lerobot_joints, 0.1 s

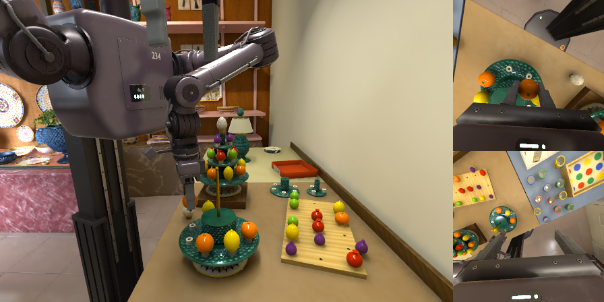R joints -13 146 44 113 -79 56 148, 393 -206 1352, 0 0 -100, 0 -100 0, 110. L joints 100 2 -113 126 -66 -5 73, 244 -12 1013, 0 0 -100, -67 74 0, 38. Torso joints 869. Base. Camera 562 -474 1290, -39 89 -25, 92 40 -2
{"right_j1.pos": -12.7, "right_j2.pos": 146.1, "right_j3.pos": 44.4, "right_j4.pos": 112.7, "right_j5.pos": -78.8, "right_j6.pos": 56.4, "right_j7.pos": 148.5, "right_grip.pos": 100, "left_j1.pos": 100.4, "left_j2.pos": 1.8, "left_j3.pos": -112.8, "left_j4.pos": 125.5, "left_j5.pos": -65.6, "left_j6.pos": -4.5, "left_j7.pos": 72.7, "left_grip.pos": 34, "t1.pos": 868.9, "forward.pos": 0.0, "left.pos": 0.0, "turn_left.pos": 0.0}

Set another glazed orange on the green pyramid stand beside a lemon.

{"right_j1.pos": -12.8, "right_j2.pos": 146.2, "right_j3.pos": 44.4, "right_j4.pos": 112.6, "right_j5.pos": -78.8, "right_j6.pos": 56.4, "right_j7.pos": 148.4, "right_grip.pos": 100, "left_j1.pos": 98.9, "left_j2.pos": 1.5, "left_j3.pos": -114.7, "left_j4.pos": 124.3, "left_j5.pos": -64.6, "left_j6.pos": -6.3, "left_j7.pos": 71.5, "left_grip.pos": 25, "t1.pos": 868.9, "forward.pos": 0.0, "left.pos": -0.1, "turn_left.pos": 0.0}
